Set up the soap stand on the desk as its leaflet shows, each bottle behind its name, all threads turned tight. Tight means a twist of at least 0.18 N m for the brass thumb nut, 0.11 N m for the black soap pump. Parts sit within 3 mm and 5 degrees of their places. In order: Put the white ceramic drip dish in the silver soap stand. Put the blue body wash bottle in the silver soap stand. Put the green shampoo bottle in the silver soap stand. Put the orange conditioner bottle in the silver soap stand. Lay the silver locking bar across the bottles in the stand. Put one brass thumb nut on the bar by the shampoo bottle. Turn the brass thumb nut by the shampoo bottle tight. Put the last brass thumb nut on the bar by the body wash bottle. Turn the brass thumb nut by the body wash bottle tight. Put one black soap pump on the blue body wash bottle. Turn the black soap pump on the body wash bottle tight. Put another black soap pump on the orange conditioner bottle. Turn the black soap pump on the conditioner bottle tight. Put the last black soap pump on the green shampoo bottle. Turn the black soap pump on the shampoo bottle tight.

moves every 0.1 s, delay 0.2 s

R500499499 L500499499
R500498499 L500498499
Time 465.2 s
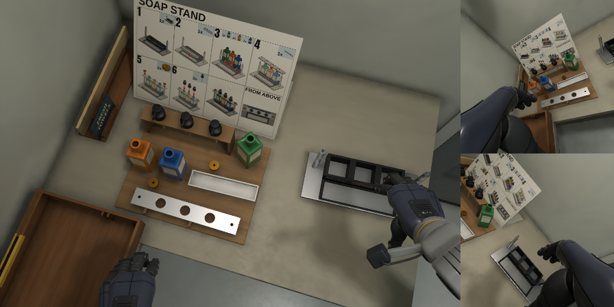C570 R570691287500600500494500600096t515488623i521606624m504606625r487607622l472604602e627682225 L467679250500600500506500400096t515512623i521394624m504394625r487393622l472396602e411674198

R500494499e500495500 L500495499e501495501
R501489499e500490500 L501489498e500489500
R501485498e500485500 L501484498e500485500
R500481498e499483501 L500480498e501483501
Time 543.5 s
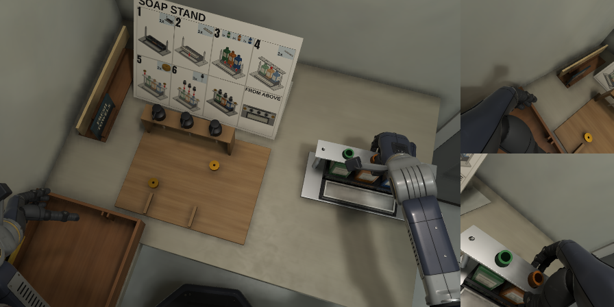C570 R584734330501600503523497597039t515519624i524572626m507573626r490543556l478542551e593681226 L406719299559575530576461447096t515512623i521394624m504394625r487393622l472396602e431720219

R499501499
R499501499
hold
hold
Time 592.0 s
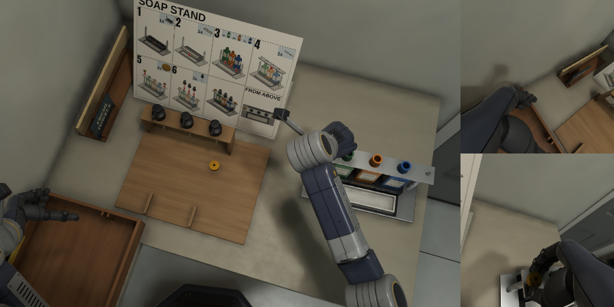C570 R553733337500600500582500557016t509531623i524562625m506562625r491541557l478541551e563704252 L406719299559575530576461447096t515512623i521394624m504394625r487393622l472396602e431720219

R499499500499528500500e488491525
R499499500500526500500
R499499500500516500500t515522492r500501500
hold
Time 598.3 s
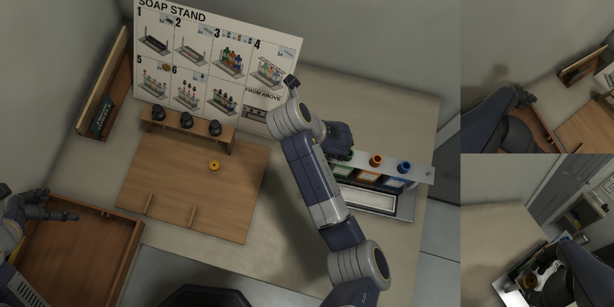C570 R553726337500600500599500514029t515525624i523569626m506569625r490540566l479539560e557699265 L406719299559575530576461447096t515512623i521394624m504394625r487393622l472396602e431720219

R468495499503498501500e517473516
R465503497503498501500e508479515
R458508497503497501500e489495511
R452511498504497501500e477505509
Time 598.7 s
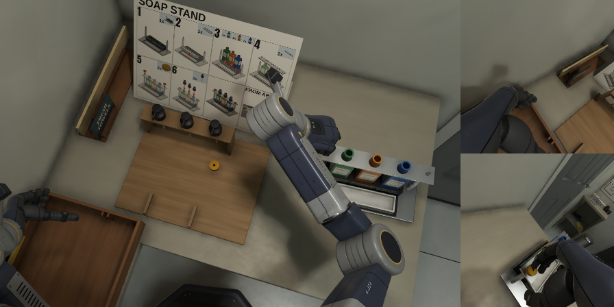C570 R540722337499600504599500517035t515522624i523572626m506572625r490540566l479539560e561690271 L406720299559575530576461447096t515512623i521394624m504394625r487393622l472396602e431720219

R450513497504497501500e474507508
R451513497504497502500e473506508
R451513498505497502500e472504508
R452513498505497501500
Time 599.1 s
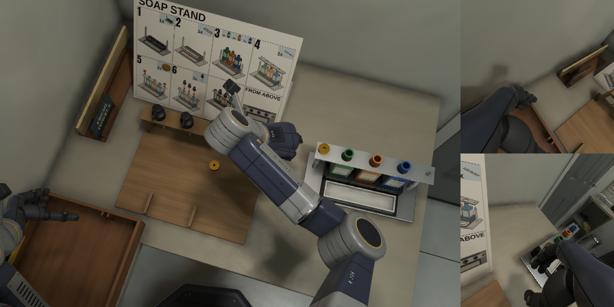C570 R518728336498599510598500522035t515522624i523572626m506572625r490540566l479539560e550693275 L406720299559575530576461447096t515512623i521394624m504394625r487393622l472396602e431720219

R452513498504497501500
R454518498504497501500
R460527497504497501500
R470534497503498501500e479505498
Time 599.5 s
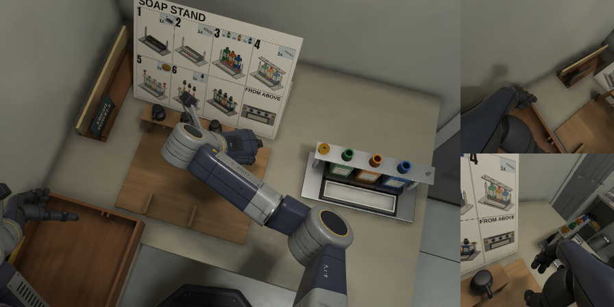C570 R496735336496599517597500526035t515522624i523572626m506572625r490540566l479539560e536694278 L406720299559575530576461447096t515512623i521394624m504394625r487393622l472396602e431720219

R482536499502499501500
R492532499501499501500
R498523498
R501512499
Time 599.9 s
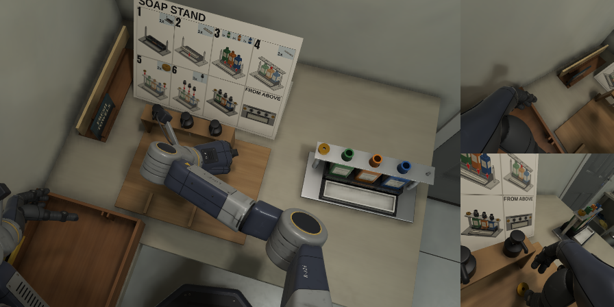C570 R487750336495598519596500528035t515522624i523572626m506572625r490540566l479539560e528697276 L406720299559575530576461447096t515512623i521394624m504394625r487393622l472396602e431720219

R501504499
hold
hold
R501504499
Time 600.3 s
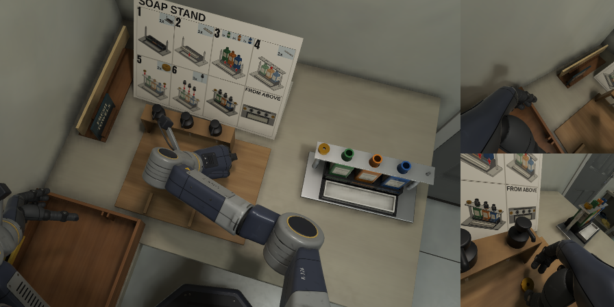C570 R487753336494598519596500529035t515522624i523572626m506572625r490540566l479539560e528698275 L406720299559575530576461447096t515512623i521394624m504394625r487393622l472396602e431720219

R501509499
R501515499
R501519499
R501516499
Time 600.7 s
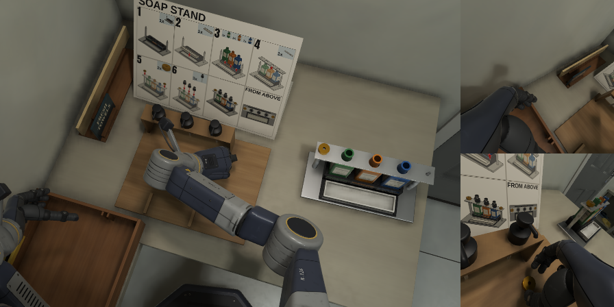C570 R487758336494598519596500528035t515522624i523572626m506572625r490540566l479539560e527699274 L406720299559575530576461447096t515512623i521394624m504394625r487393622l472396602e431720219

R501510499t500505500i500495500m500496500
R500505499i500494500m500489500
Rt500505500i500494500
Rt500504500i500494499m500495500
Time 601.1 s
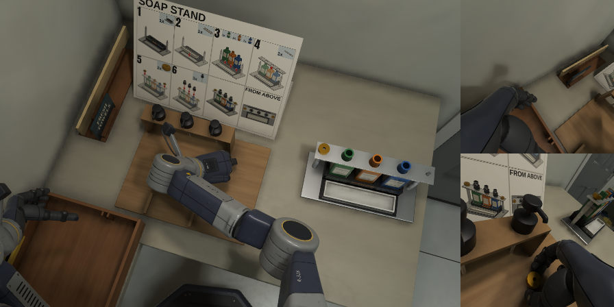C570 R487763336495598520596500528028t515525624i523568626m506568625r490540566l479539560e526700273 L406720299559575530576461447096t515512623i521394624m504394625r487393622l472396602e431720219

Rt500501500i500495500m500501500
Rt500504499i500498499m500498499
Rt501509498i500497499m500495499r500500497l500500498
Rt501512497i499495498m500493498l501500497
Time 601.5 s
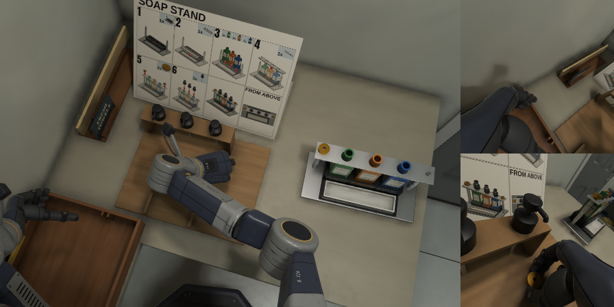C570 R487763336494598520596500529022t515527624i524563626m506564625r490540566l479539560e526700273 L406720299559575530576461447096t515512623i521394624m504394625r487393622l472396602e431720219

Rr500500497
R500499499t500512497i499494499m500493498r500500497l501501497
R500493499r500500497
R501484499r500500497l500500498e506496504
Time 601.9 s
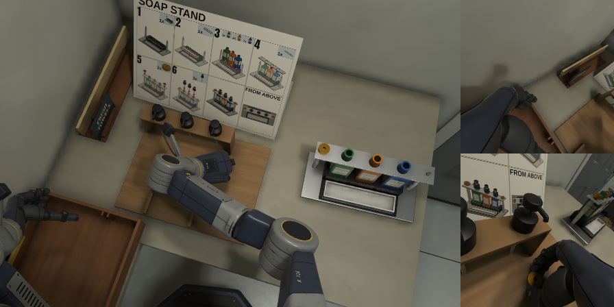C570 R487763336494598519596500529019t515529624i523563625m506563625r490540562l479539556e526700273 L406720299559575530576461447096t515512623i521394624m504394625r487393622l472396602e431720219

R501470499t501512497r500500497l500500498e509493507
R501458499e509491508
R501450499m499493497r500501498l500501498e507489509
R504447499500500500500e508487510
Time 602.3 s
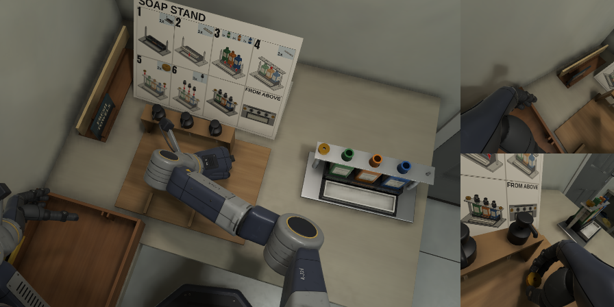C570 R487751336494598520596500529019t515528624i523562625m507563625r490540559l479540553e529697276 L406720299559575530576461447096t515512623i521394624m504394625r487393622l472396602e431720219

R513449498500499500500e515488509
R524454497500498500500r500501499l500501499e523491505
R537467495500496500500e534497496
R548481494500495500500e542502487
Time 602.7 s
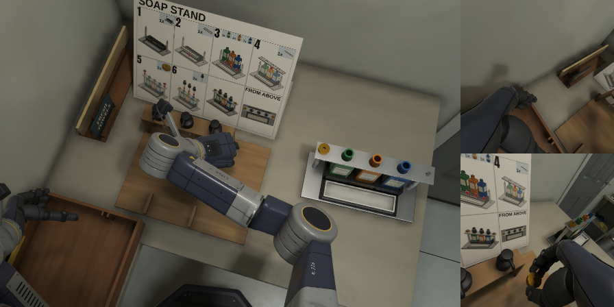C570 R492728335493598520595500530019t515528624i523562625m506563625r490541557l479541552e536693279 L406720299559575530576461447096t515512623i521394624m504394625r487393622l472396602e431720219

R554492493500495500500r499501499l500501499e545506479
R555497492500495499500e545507474
R555499492500495499500e542506470
R554499493500495500500e540504467
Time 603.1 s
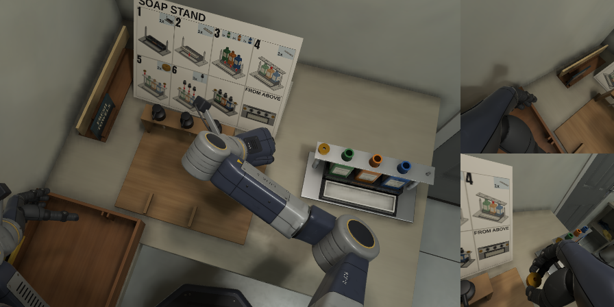C570 R515723333492598519593500538019t515528624i523562625m506563625r490542556l478542551e555695270 L406720299559575530576461447096t515512623i521394624m504394625r487393622l472396602e431720219

R554499493500495500500e536502465
R555498493500495499500e533501463
R555498493500495499500e529500461
R554499492500495500500e525498461
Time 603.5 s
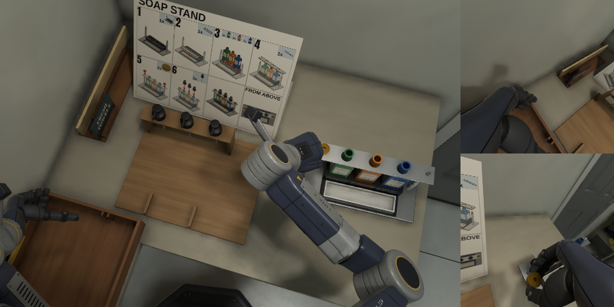C570 R539723330491598519589500545019t515528624i523562625m506563625r490542556l478542551e572696254 L406719299559575530576461447096t515512623i521394624m504394625r487393622l472396602e431720219

R554499492500495500500e522497462
R554498493500495500500e518495464
R554498493500495499500e515494466
R554498493500495499500e513493469
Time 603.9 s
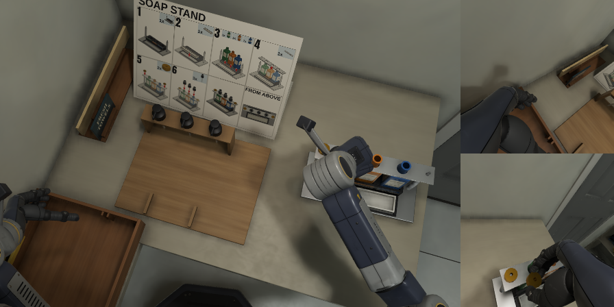C570 R564723327489598517585500552019t515528624i523562625m506563625r490542556l478542551e582695237 L406719299559575530576461447096t515512623i521394624m504394625r487393622l472396602e431720219

R554498493500495500500e511492472
R554498493500495500500e510491475
R554498493500495500500e509490479
R553499493500495500500e508490483
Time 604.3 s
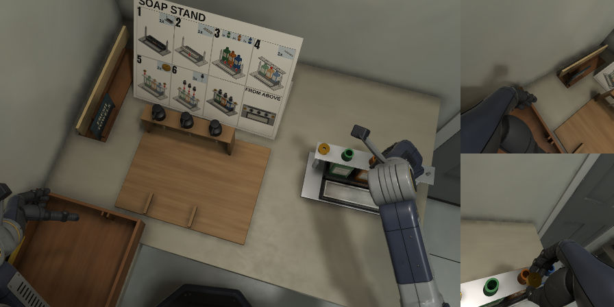C570 R588722324488598516581500559019t515528624i523562625m506563625r490542556l478542551e587691224 L406719299559575530576461447096t515512623i521394624m504394625r487393622l472396602e431720219

R549502493501495499500e507491487
R542506493501496499500e505493491
R528508495500497499500
R513510497
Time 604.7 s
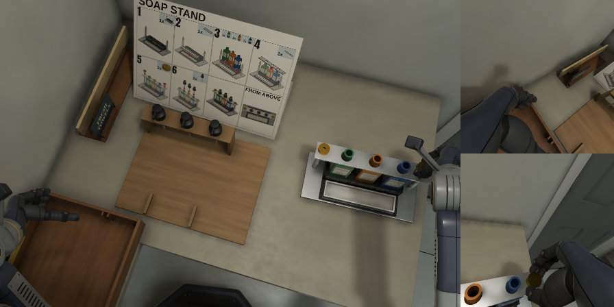C570 R610724321487598515576500565019t515528624i523562625m506563625r490542556l478542551e590687218 L406719299559575530576461447096t515512623i521394624m504394625r487393622l472396602e431720219

R503507499
R500503499
R498501499
hold
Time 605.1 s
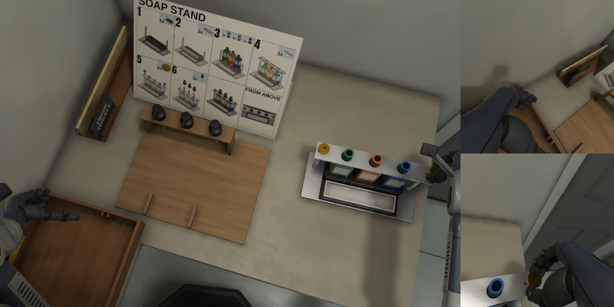C570 R614727321487598515575500566019t515528624i523562625m506563625r490542556l478542551e590688218 L406719299559575530576461447096t515512623i521394624m504394625r487393622l472396602e431720219

R499500499
hold
hold
hold
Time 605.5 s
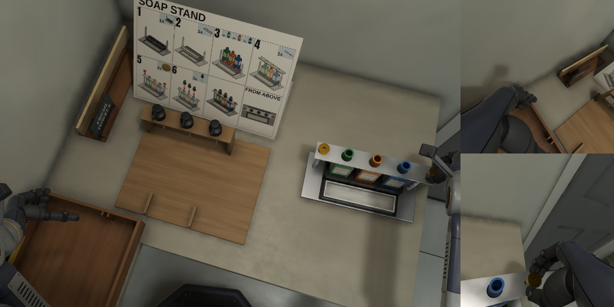C570 R614728321488598515575500566019t515528624i523562625m506563625r490542556l478542551e590688218 L406719299559575530576461447096t515512623i521394624m504394625r487393622l472396602e431720219

hold
hold
R498498500
hold
R498498499
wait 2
R499501501
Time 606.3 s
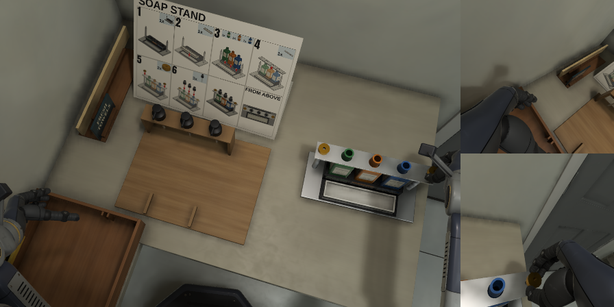C570 R614728321488598515575500566019t515528624i523562625m506563625r490542556l478542551e590688218 L406719299559575530576461447096t515512623i521394624m504394625r487393622l472396602e431720219

R499503502501500501500
R499504502
R499504501
R499504501500500499500
R499504500
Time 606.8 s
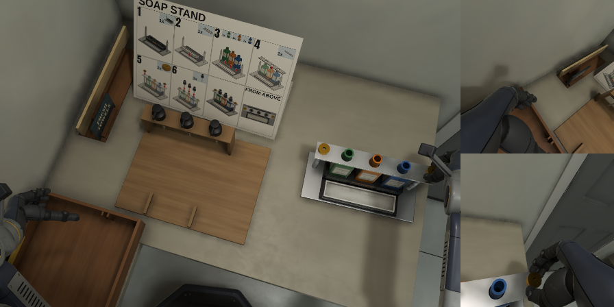C570 R614730322487598516575500566019t515528624i523562625m506563625r490542556l478542551e589689219 L406719299559575530576461447096t515512623i521394624m504394625r487393622l472396602e431720219

R499503499
R499502499
R499501499
R498500499
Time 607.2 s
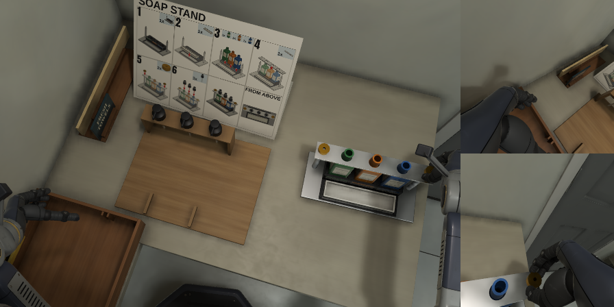C570 R614732322487598515575499566019t515528624i523562625m506563625r490542556l478542551e588690219 L406719299559575530576461447096t515512623i521394624m504394625r487393622l472396602e431720219

hold
hold
R498500499500508500500
R498500499500515500500
R498499499500518500500e497504509
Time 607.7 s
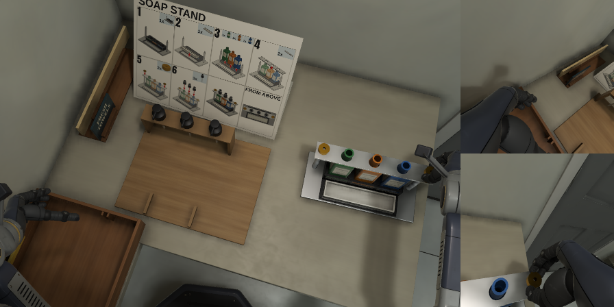C570 R614732322488598516576499565019t515529624i523562625m506563625r490542556l478542551e588691219 L406719299559575530576461447096t515512623i521394624m504394625r487393622l472396602e431720219

R498499499500517500500t501509498i499496498m500495498
R498500499500511500500t500503499i500499499m500498499
Rt500499500i500501500m500501500
R499499499498501499500t501498500i500502500m500502500
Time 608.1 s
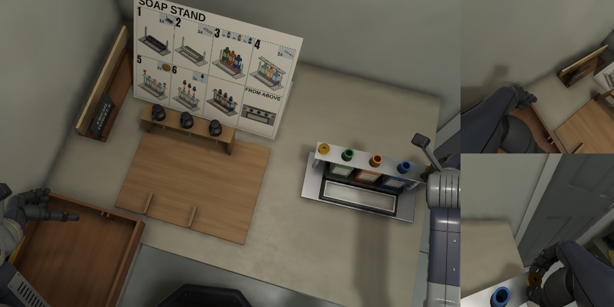C570 R614732322492598519590499544019t514529624i523562625m506563625r490542556l478542551e587692223 L406719299559575530576461447096t515512623i521394624m504394625r487393622l472396602e431720219

R499499500495500498500t501497500i500503500m500503500
R499500501491500496500t500496500i500503500m500503500
R499499501488500495500t500498500i500503500
R499498501490500496500i500503500r500498503l500500503
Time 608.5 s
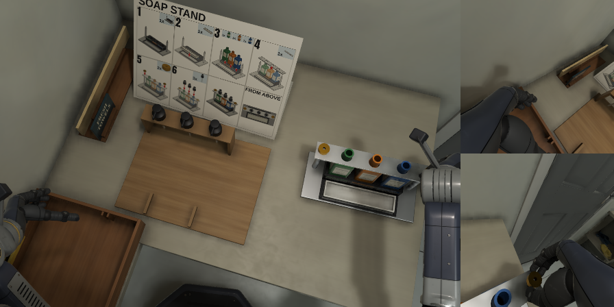C570 R614732322494599513591500543025t515526624i524565625m506566625r490542556l478542551e588690226 L406719299559575530576461447096t515512623i521394624m504394625r487393622l472396602e431720219

R499498500493500497500m500501500r500498506l501498505
Rl501497506
Rr500500502l500499503
Rr500500502l500500502
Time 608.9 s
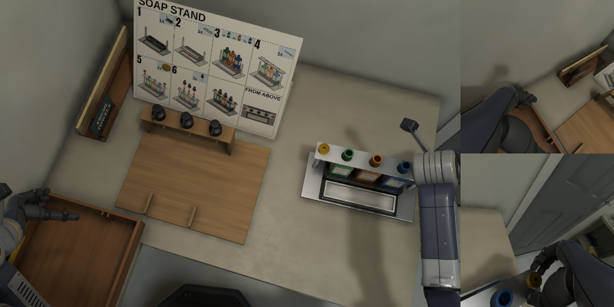C570 R614732323500600500591500542029t515524624i524569625m506568625r490540560l478541555e589687232 L406719299559575530576461447096t515512623i521394624m504394625r487393622l472396602e431720219

Rr500500502l500500502
Rr500499503
Rr500500502
R499500500r500500502l501500501
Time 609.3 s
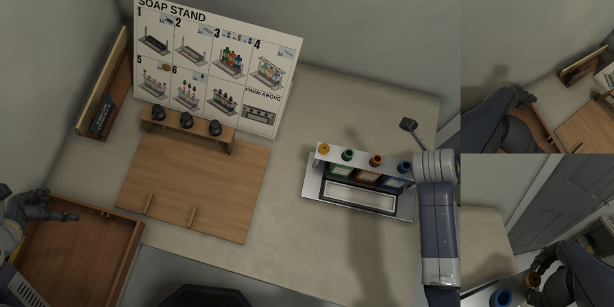C570 R614732322500600500591500542029t515524624i524569625m506569625r490540564l478540558e589687232 L406719299559575530576461447096t515512623i521394624m504394625r487393622l472396602e431720219

hold
Rl501499501
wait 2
R499499499500481500500e505496486
R499499499500462500500
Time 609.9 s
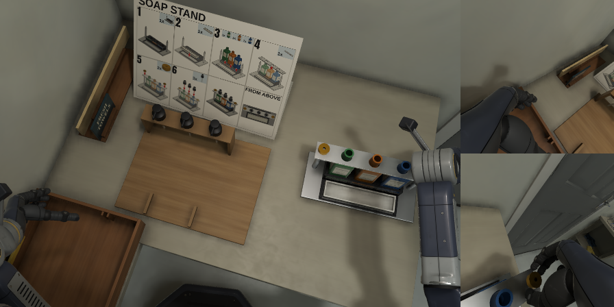C570 R614732323500600500591500542029t515524624i524569625m506569625r490540566l479539560e589687232 L406719299559575530576461447096t515512623i521394624m504394625r487393622l472396602e431720219

R500499497500457500500e508491473
R500499498500457500500
R500499499501459500500
R499499499501461500500e507486496
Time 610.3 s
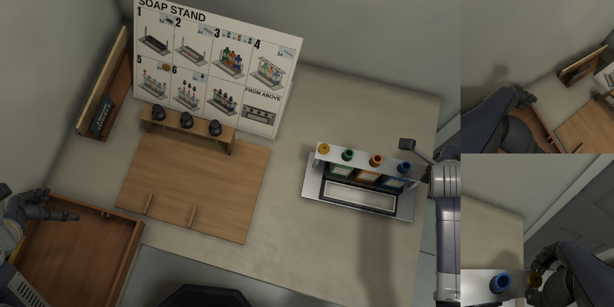C570 R614733322500600499557501582029t515524624i524569625m506569625r490540566l479539560e592683222 L406719298559575530576461447096t515512623i521394624m504394625r487393622l472396602e431720219

R500498499501462500500
R501498499500462500500
R500499499500461501500
R499499500501458501500
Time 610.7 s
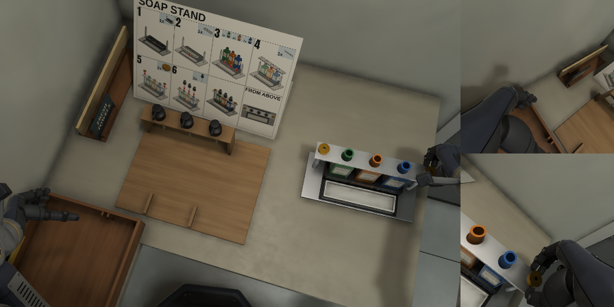C570 R614733322500600499501501600029t515524624i524569625m506569625r490540566l479539560e594679224 L406719299559575530576461447096t515512623i521394624m504394625r487393622l472396602e431720219

R498498500501465500500t500504500i500496500m500495500
R498498500501482500500
Rt500504500i500496500m500495500
Rt500499500i500495500m500496500
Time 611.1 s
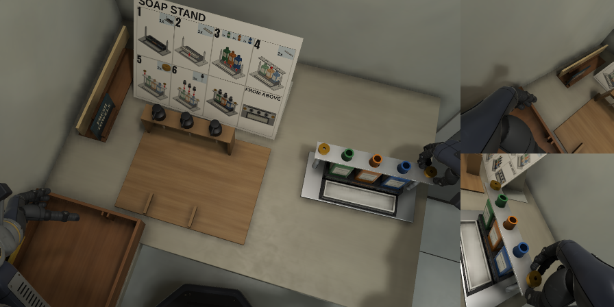C570 R614732323500600499450500586025t515526624i524567625m506566625r490540566l479539560e594677235 L407719299559575530576461447096t515512623i521394624m504394625r487393622l472396602e431720219

Rt500503499i500499500m500499499
Rt501508498i499498499m500497498r500501498l500500498
Rt501513497i499496498m500495497r500500497
R500499499500509499500r500500497l501500497e502500490
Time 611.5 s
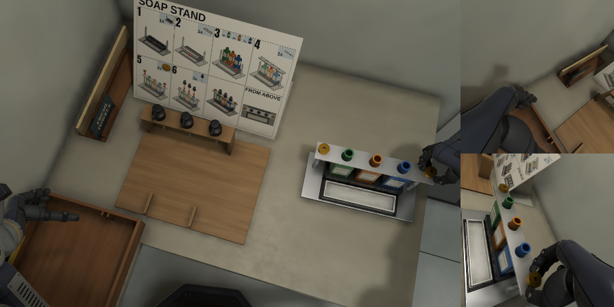C570 R614732323499600500448500586021t515527624i524564625m506563625r490540565l479539559e594677235 L406719299559575530576461447096t515512623i521394624m504394625r487393622l472396602e431720219

R500499499500526499500i500495498m500494498r500500497
R499499498500538499500i499495499r500500497l501501497
R499499498500542500500r500500497
R498499499500542500500r500500497l500500498e491519484
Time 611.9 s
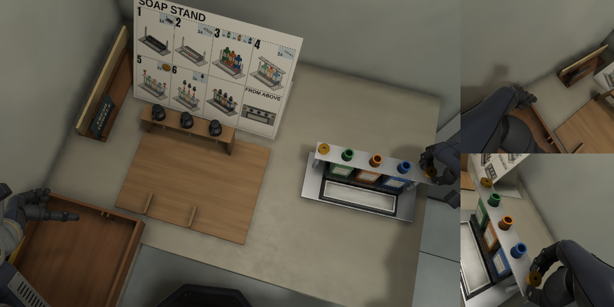C570 R614732322501600499480501598020t515529624i524564625m506563625r490540562l479539556e594679226 L406719299559575530576461447096t515512623i521394624m504394625r487393622l472396602e431720219

R498499500500542500500r500501497l500500498e481534496
R499499500501544500500e476537507
R499499500501546500500r500501498l500501498
R499499499500549500500
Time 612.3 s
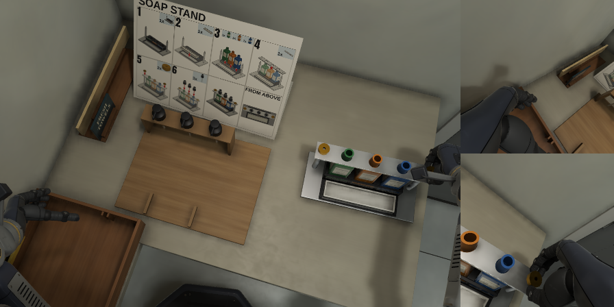C570 R614732322500600500544500590020t514529624i523563625m506563625r490541558l479540553e588691223 L406719299559575530576461447096t515512623i521394624m504394625r487393622l472396602e431720219

R500499499499552500500
R500499500499554500500r500501499l500501499
R500499500499555499500e492493549
R500499499499555499500
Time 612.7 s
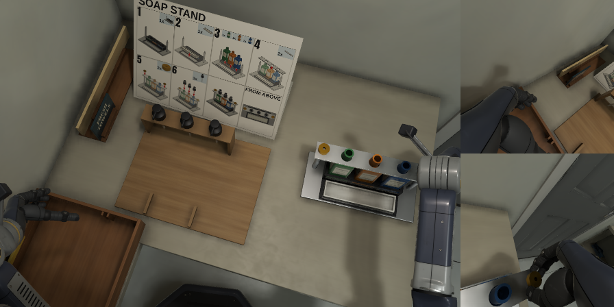C570 R614732323499600501594501534020t514528624i523563625m506563625r490541557l478541552e582695235 L406719299559575530576461447096t515512623i521394624m504394625r487393622l472396602e431720219

R499499499499553500500t502510497i500497499m500496498r500501499
R499499499499534500500t501504500i500499500m500499500r500501500
R499499499499510500500t501500500i500501500m500501500r500499500
R499499498499482500500t501498500i500503500m500502500e507502484
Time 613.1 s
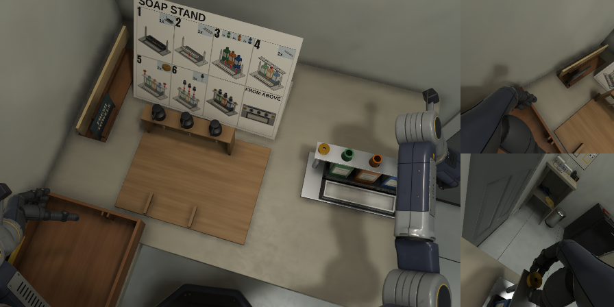C570 R614733323500600501594500465020t513528624i523562625m506563625r490542556l478541551e578691254 L406720299559575530576461447096t515512623i521394624m504394625r487393622l472396602e431720219

R499500498499458500500t501497500i500504500m500503500
R499500498499448501500
R499500498499446501500e510509453
R498500499500445501500i500502500m500502500r500499502l500499502
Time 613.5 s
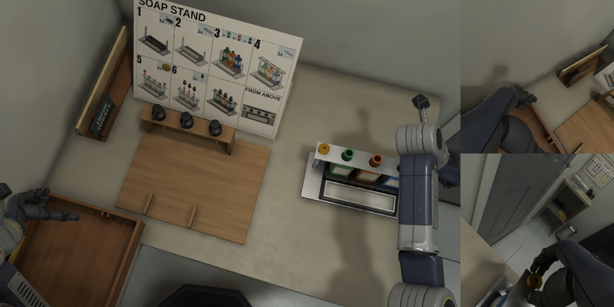C570 R614732323500600500599500514027t514525624i523566625m506566625r490541556l478541551e581694241 L406719299559575530576461447096t515512623i521394624m504394625r487393622l472396602e431720219

R498500499500445501500r500499506l500499503e509498462
R499499499501449500500t501500500r500500505
R500499499501453500500i500501500m500501500r500500503l501499505
R499500499500454501500r500500502
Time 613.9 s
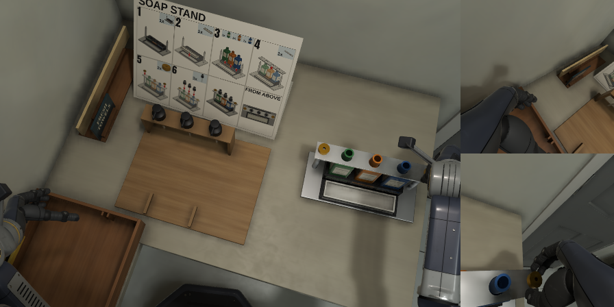C570 R614732323500600499558501582029t514524624i523568625m506568625r491540561l478540554e585694225 L406719299559575530576461447096t515512623i521394624m504394625r487393622l472396602e431720219

R499499499500455501500l501499504e512483503
R500499499501456501500r500500502l500500502e513480511
R500499499501455501500r500500502l500500502
R499498500500454501500t500502500m500498500r499500503
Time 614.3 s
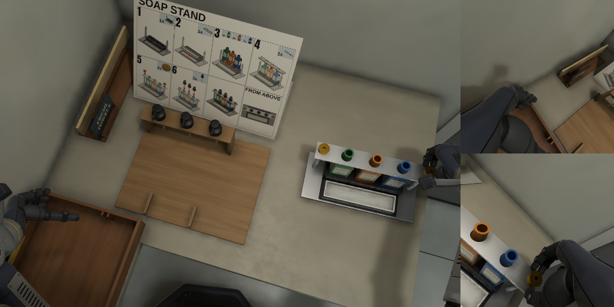C570 R614733322500600499493501600029t515524624i523568625m506569625r491540563l479539559e590686225 L406719299559575530576461447096t515512623i521394624m504394625r487393622l472396602e431720219

R498497501501467501500t500505500i500497500m500495500
Rm500495500
Rt500504500i500497500m500495500
Rt500499500i500497501
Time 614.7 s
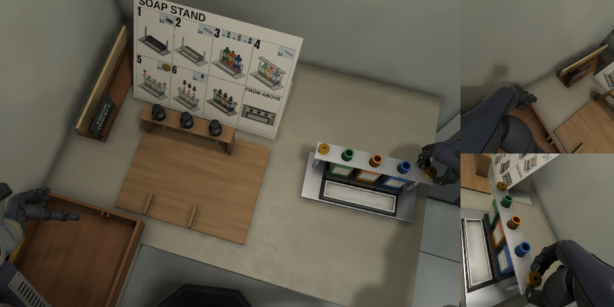C570 R614733323500600500449500586023t515527624i523566625m506565625r490540566l479539560e592681236 L407719299559575530576461447096t515512623i521394624m504394625r487393622l472396602e431720219

Ri500496501m500499500
Rt500502499i501500500m500498499
Rt500508498i500499498m500496498r500500499l500500499
R499499498500514499500t501511498i499497498m500494498r500500497l501500497
R499499498499533499500m500495498e498513470
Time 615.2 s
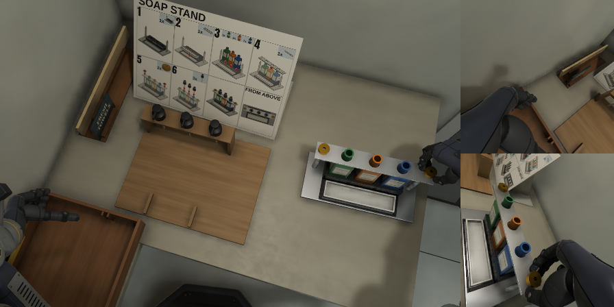C570 R614733323500600500449500586022t515527624i524565626m506564626r490540566l479539560e592681236 L406719299559575530576461447096t515512623i521394624m504394625r487393622l472396602e431720219

R498499498500544500500r500500497l501500497e490523471
R498499499501546500500t501509498i499496499m500494498r500500497l501500497e478535484
R499499500501547500500t502510497i499495499m500492497e474536496
R499499500500548500500t502512497i499494499r500500497l500500498
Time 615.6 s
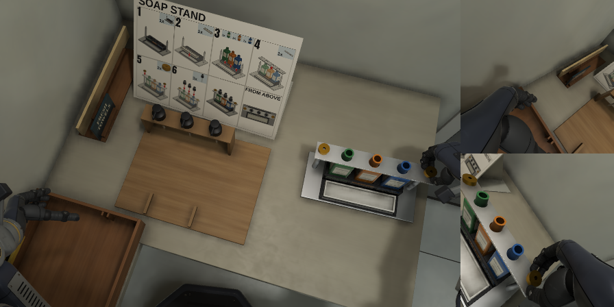C570 R614733322500600499497501600020t514530624i523565625m506564626r490540563l479539556e587691225 L406719298559575530576461447096t515512623i521394624m504394625r487393622l472396602e431720219

R499499500500548499500r500501497l500500498
R499499500500550499500i500495499l500500498
R499499500500552500500r500501498l500501498
R499499500499554500500e493496538
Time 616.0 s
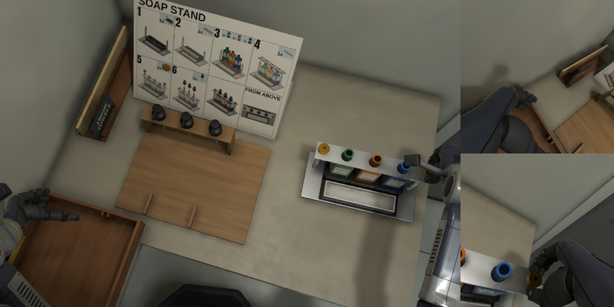C570 R614733322500600500565500576019t514529624i523563625m507563625r490540559l479539554e579700229 L406719299559575530576461447096t515512623i521394624m504394625r487393622l472396602e431720219

R499499500499555499500
R500499500499555499500t504513496m499493497r500501499l500501499
R500499500499553500500t504511497i499498499m499494498e493479551
R499499500499536500500t502505499i500499500m500498499
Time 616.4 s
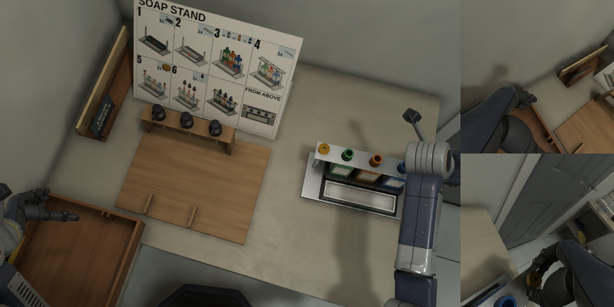C570 R614733322500600501600500505019t513529624i524563625m507563625r490541557l478540552e576697247 L406719299559575530576461447096t515512623i521394624m504394625r487393622l472396602e431720219

Rt500499500i500501500m501501500r500499501l500499501
R500499499499484500500t500498500i500502500m501502500
R500499499499459500500t500497500i500503500m500503500
R499499497500449500500t500497500i500504500m500503500e508516453
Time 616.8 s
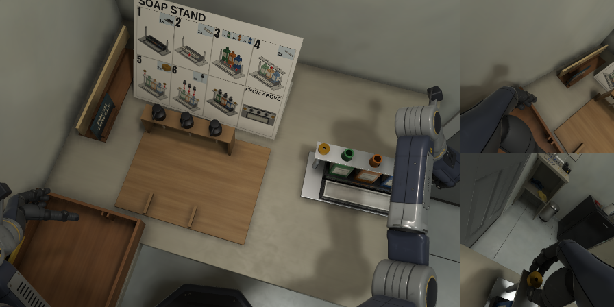C570 R614733323500600500594500467022t513527624i524563625m507565626r490541557l478540552e575694253 L406719299559575530576461447096t515512623i521394624m504394625r487393622l472396602e431720219

R498499497500446500500
R498500499500445501500t500499500m500502500r500500501
R499500500500446501500t501500500i500501500r500500502l501499502e509501466
R500500499500448500500r500501504l501498503
